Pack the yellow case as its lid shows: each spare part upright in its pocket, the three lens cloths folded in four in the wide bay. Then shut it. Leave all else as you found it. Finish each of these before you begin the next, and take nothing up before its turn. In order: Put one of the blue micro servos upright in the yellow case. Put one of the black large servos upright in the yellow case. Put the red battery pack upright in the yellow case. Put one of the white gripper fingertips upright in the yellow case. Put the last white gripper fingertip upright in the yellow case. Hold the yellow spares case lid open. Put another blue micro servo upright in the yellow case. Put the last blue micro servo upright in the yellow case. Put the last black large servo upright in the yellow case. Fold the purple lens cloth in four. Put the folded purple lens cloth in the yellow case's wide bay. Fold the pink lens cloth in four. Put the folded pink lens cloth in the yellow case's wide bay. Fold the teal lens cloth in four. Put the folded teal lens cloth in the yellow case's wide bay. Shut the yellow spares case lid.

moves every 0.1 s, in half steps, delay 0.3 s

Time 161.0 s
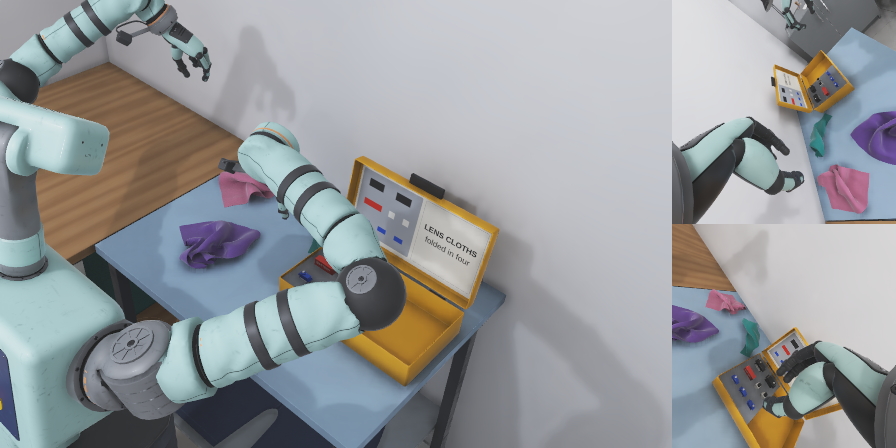C541 R491695486500600500544500590031t513518604i518561605m503561605e519659400 L437683574506597524404499528016t512480604i513441605m506463562e357673540

Lt500508502i500490502m499499511
Lt500519501i501481501m498491529
Lt500525499i503476499m497465539
Lt501522498i503481498m498454530
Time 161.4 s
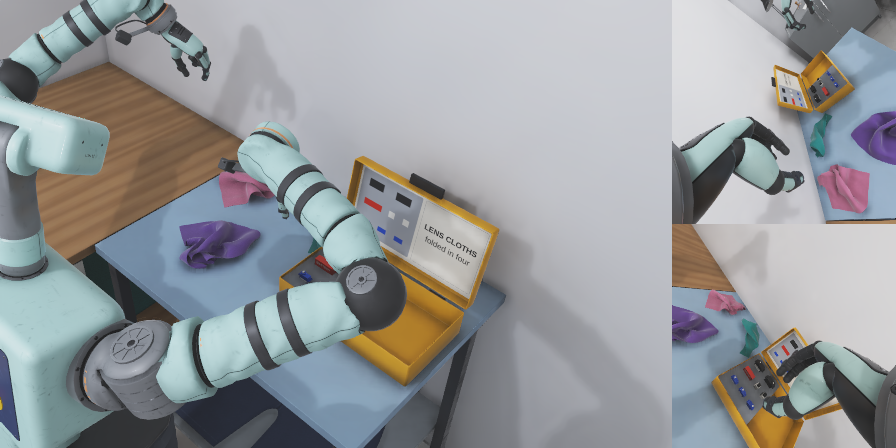C541 R491695486500600501544499590031t513518604i518561605m503561605e519659400 L436682573507597525404499528019t512482605i513437606m505463565e356673540

Li504489497m500459513
Lm501477502
Lm501489499
Lt499499501i501499500m500499500
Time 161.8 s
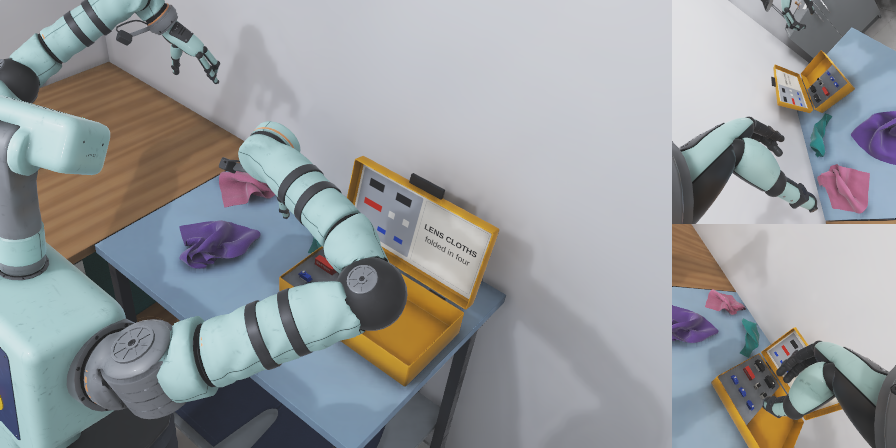C541 R491695486500600500544500590031t513518604i518561605m503561605e519659400 L436682573507597524404499528079t513509604i516413605m503421606e356673540

L498502496t499493501i500504500m500508500
L497510495t500487501i500510500m500512500
L495522493499500502500i500511500m500512500
L495532491496502502500t500491500i500510499m500512500
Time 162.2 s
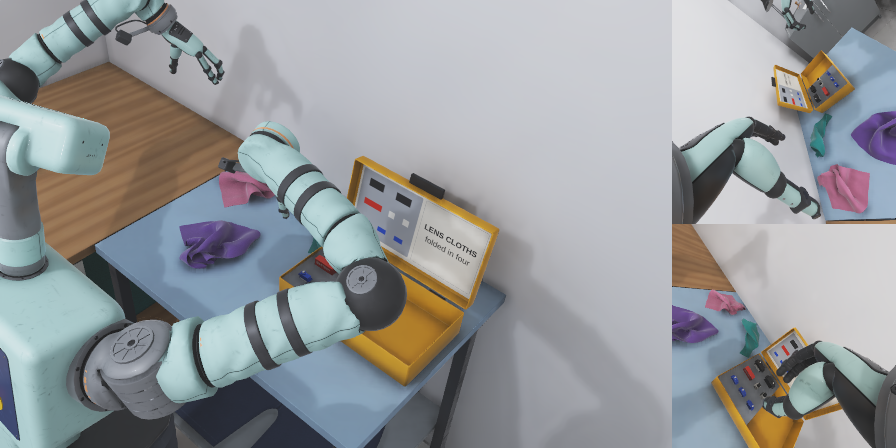C541 R491695486500600500544500590031t513518604i518561605m503561605e519659400 L436683573507597524404499528081t512509604i518415606m503414605e356673540

L495542488494504501500i500510500m500512500
L493552486494504501500t500497498i500512500m500512500
L491562485493502502500t500492499i500510500m500505500
L490572484492504504500t500489500i500505500m500505500
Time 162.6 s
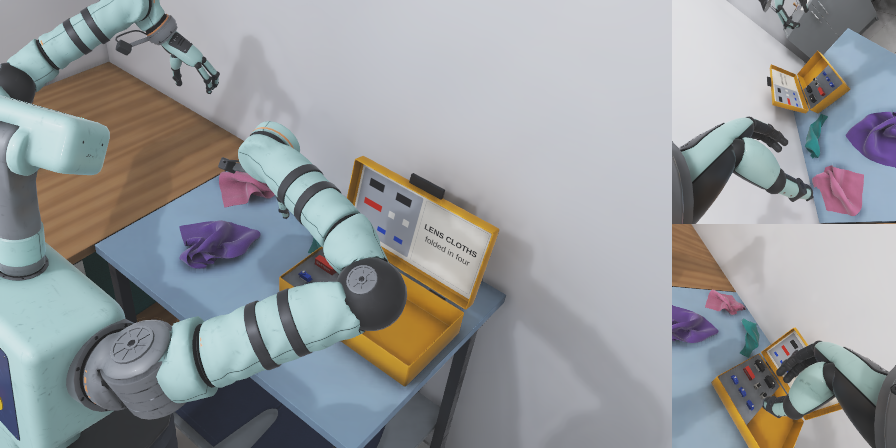C541 R491695486500600501544500590031t513518604i518561605m503561605e519659400 L435690572506597522404499529053t513495605i518430605m503430605e353677540

L490578481492504504500t500499500m500501500
L490580481492504504500t500495500i500505499m500504499
L490578481492504501500t500498500i500502500m500502500
L490578481492504501500t500495500
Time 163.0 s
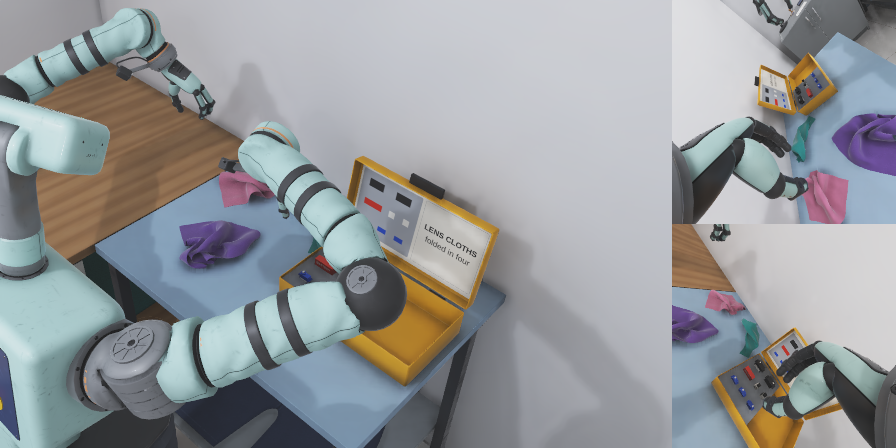C541 R491695486500600500544500590031t513518604i518561605m503561605e519659400 L433709568504599516405499532037t513488604i518438605m504438605e348685540

L490578481492504504500t500499500
L490578481492506504500t501491499i500505499m500503499
L490580481492506504500t500498500i500499500m500501500
L491580482492504504500t500495500i500502500m500502500
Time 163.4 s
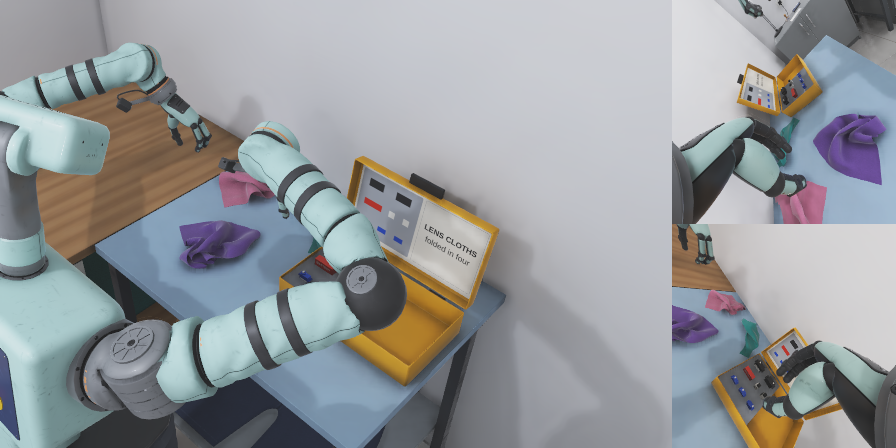C541 R491695486500600500544499590031t513518604i518561605m503561605e519659400 L431727564503599510406499535032t513484604i518440605m504440605e344693540

L491578482492504504500t499501500i500497500m500499500
L491578482493504502500m500499500
L491574485494502501500t500502500i500498500
L493566489496502502500
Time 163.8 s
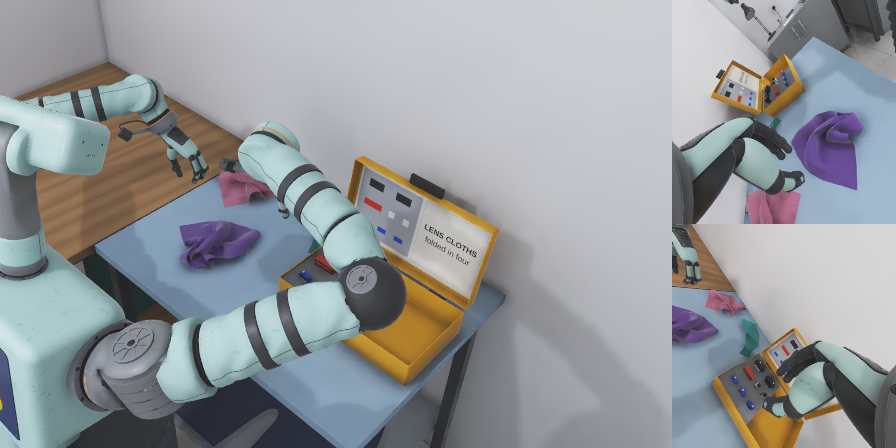C541 R491695486500600500544500590031t513518604i518561605m503561605e519659400 L429746560501600503408499539026t513480604i518441605m504441605e343702539

L497556495
L498546496
L500534497
L500524497
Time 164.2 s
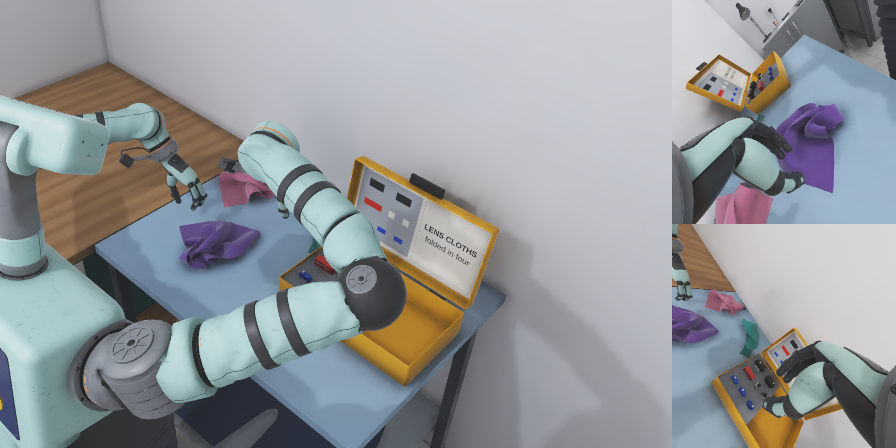C541 R491695486500600500544499590031t513518604i518561605m503561605e519659400 L428759559500600500408500540029t513481604i518440605m504440605e343710537

L498512499
hold
hold
hold
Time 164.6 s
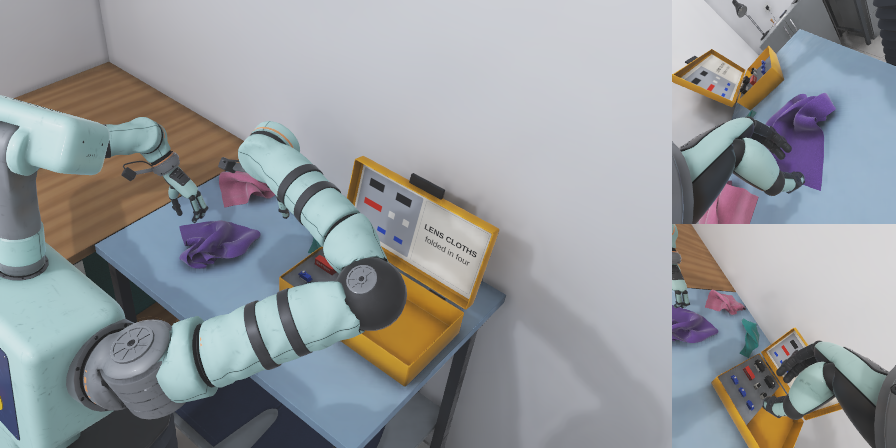C541 R491695486500600500544499590031t513518604i518561605m503561605e519659400 L428766559500600500408500540029t513481604i518440605m504440605e344713536

L500496497
L500498497
L500502497
L500508497
L500514497
L500518497
L500520497498500499500
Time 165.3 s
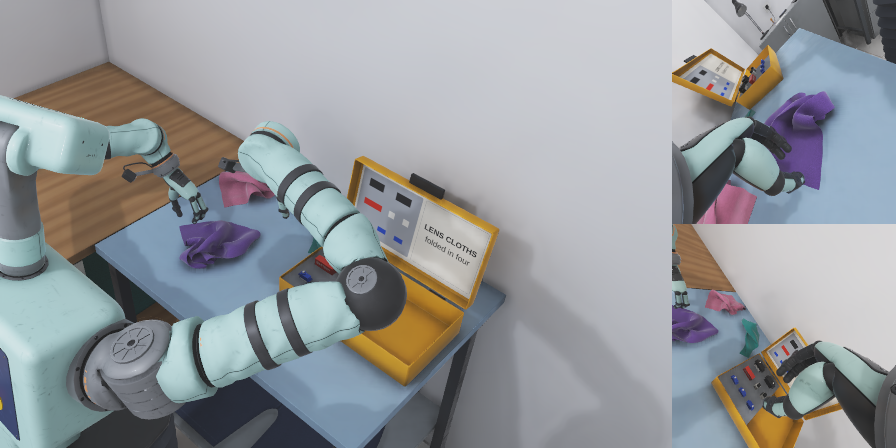C541 R491695486500600500544499590031t513518604i518561605m503561605e519659400 L428767559500600501408500540029t513481604i518440605m504440605e344714536

L500520497
L500514497
L500508497
L500504497
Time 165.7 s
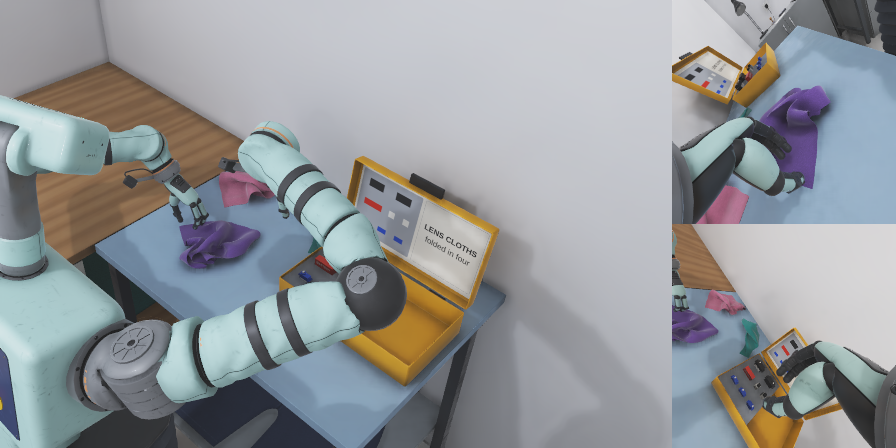C541 R491695486500600500544499590031t513518604i518561605m503561605e519659400 L428772559500600500408500540029t513481604i518440605m504440605e345717535

hold
hold
hold
hold
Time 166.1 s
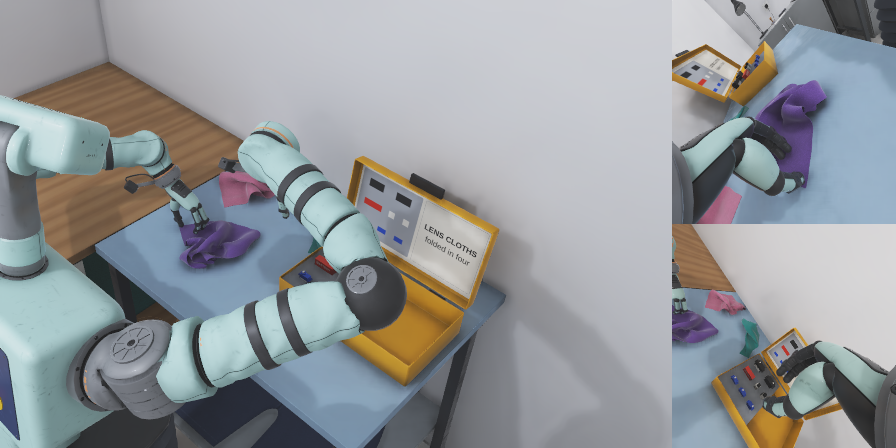C541 R491695486500600500544499590031t513518604i518561605m503561605e519659400 L428774559500600500408501540029t513481604i518440605m504440605e345718535

L498496499
L497496500
hold
hold
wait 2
